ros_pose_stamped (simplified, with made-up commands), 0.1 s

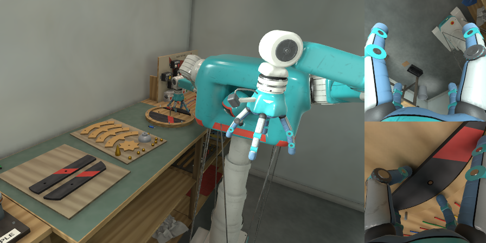R -440 -563 882, -13 0 -99, -99 4 13, 59, tips 0 -35 123, 88 0 116, 0 37 123, -83 0 119. L 484 124 1242, 0 0 -100, 0 -100 0, 126, tips 0 73 123, 73 0 123, 0 -73 123, -73 0 123. Base. Camera 1025 177 1504, -83 -40 -40, -46 89 7
right_pose: {position: {x: -0.4400, y: -0.5628, z: 0.8822}, orientation: {x: 0.692, y: -0.719, z: -0.045, w: 0.048}}
right_gripper: {position: 0.0586}
right_thumb: {thumb_x: 0.0000, thumb_y: -0.0352, thumb_z: 0.1233}
right_index: {index_x: 0.0879, index_y: 0.0000, index_z: 0.1155}
right_middle: {middle_x: 0.0000, middle_y: 0.0368, middle_z: 0.1228}
right_ring: {ring_x: -0.0833, ring_y: 0.0000, ring_z: 0.1186}
left_pose: {position: {x: 0.4836, y: 0.1240, z: 1.2423}, orientation: {x: 1.000, y: 0.000, z: 0.000, w: 0.000}}
left_gripper: {position: 0.1261}
left_thumb: {thumb_x: 0.0000, thumb_y: 0.0727, thumb_z: 0.1231}
left_index: {index_x: 0.0728, index_y: 0.0000, index_z: 0.1231}
left_middle: {middle_x: 0.0000, middle_y: -0.0728, middle_z: 0.1231}
left_ring: {ring_x: -0.0728, ring_y: 0.0000, ring_z: 0.1231}
base: {forward: 0.0000, left: 0.0000, turn_left: 0.000}

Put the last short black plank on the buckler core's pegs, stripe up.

right_pose: {position: {x: -0.4400, y: -0.5628, z: 0.8840}, orientation: {x: 0.692, y: -0.720, z: -0.042, w: 0.045}}
right_gripper: {position: 0.0613}
right_thumb: {thumb_x: 0.0000, thumb_y: -0.0358, thumb_z: 0.1233}
right_index: {index_x: 0.0879, index_y: 0.0000, index_z: 0.1158}
right_middle: {middle_x: 0.0000, middle_y: 0.0385, middle_z: 0.1229}
right_ring: {ring_x: -0.0854, ring_y: 0.0000, ring_z: 0.1169}
left_pose: {position: {x: 0.4837, y: 0.1239, z: 1.2423}, orientation: {x: 1.000, y: 0.000, z: 0.000, w: 0.000}}
base: {forward: 0.0001, left: 0.0000, turn_left: 0.000}
